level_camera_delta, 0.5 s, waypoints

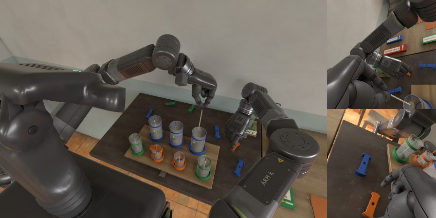R 288 607 429, 5 100 -6, -71 -1 -70, 42, tips 15 8 125, 15 86 126, 7 44 74, -10 40 66, -22 39 59. L 116 372 424, 7 100 1, -99 7 -12, 0, tips 15 -39 124, 16 -55 126, 7 -44 72, -10 -40 65, -21 -39 59. Base. Camera 652, -4 68 74, 100 6 0

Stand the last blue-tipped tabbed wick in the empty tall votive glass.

R499517500500501499499t500500500i500500500m500500500r500500500l501500500 L499527499501500496500t500498499i501502500m500500500r500500500l500500500 B500500500
